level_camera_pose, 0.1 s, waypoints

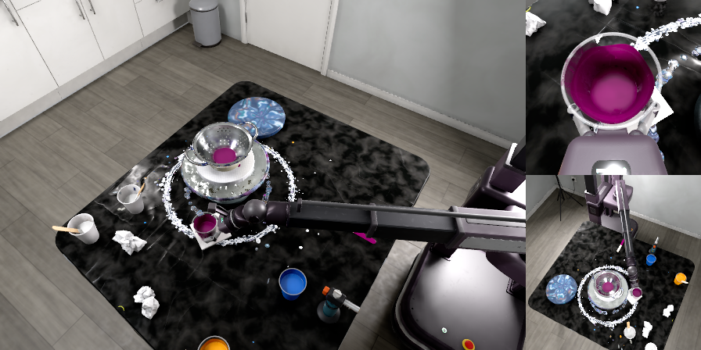R -183 1018 562, -83 56 -4, -5 1 100, 60. Camera 1058, 0 79 62, 100 0 0
R454755391417556496495501600060

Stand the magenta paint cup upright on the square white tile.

R454755391417556495495501600070
